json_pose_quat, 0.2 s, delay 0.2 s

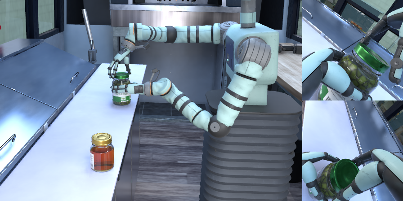R 571 47 1050, -1 -1 -100, 70 71 -1, 81, tips 13 -10 103, 18 86 105, 3 88 105. L 570 49 994, 72 -67 -14, -68 -73 0, 80, tips 12 5 104, 18 -89 104, 3 -85 106. Camera 377 1508 1434, 4 -94 -33, -100 -5 2
{"right": {"position": [0.571, 0.047, 1.050], "rotation": [0.001, -0.381, -0.925, 0.006], "gripper": 0.081, "thumb": [0.013, -0.010, 0.103], "index": [0.018, 0.086, 0.105], "middle": [0.003, 0.088, 0.105]}, "left": {"position": [0.570, 0.049, 0.994], "rotation": [0.241, 0.703, -0.275, 0.609], "gripper": 0.080, "thumb": [0.012, 0.005, 0.104], "index": [0.018, -0.089, 0.104], "middle": [0.003, -0.085, 0.106]}}

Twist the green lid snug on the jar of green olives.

{"right": {"position": [0.573, 0.049, 1.051], "rotation": [0.002, -0.005, -1.000, -0.001], "thumb": [0.013, -0.010, 0.104], "index": [0.018, 0.087, 0.105]}, "left": {"position": [0.570, 0.048, 0.994], "rotation": [0.241, 0.704, -0.276, 0.609], "gripper": 0.065, "thumb": [0.014, -0.029, 0.105], "index": [0.018, -0.071, 0.108], "middle": [0.003, -0.068, 0.106]}}
